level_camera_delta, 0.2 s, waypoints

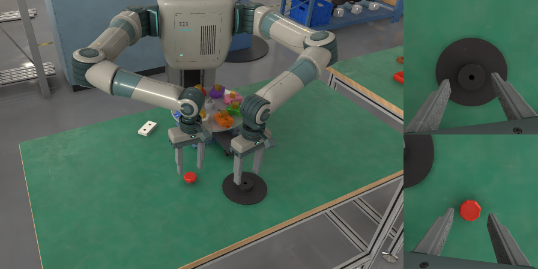R -22 830 892, -1 100 1, -92 -1 -39, 59. L 165 835 867, 0 100 0, -80 0 -60, 72. Base. Camera 1717, 1 61 79, 100 -2 0

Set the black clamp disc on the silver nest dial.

R503506500499500499500 L499500500500500500501 B500500500
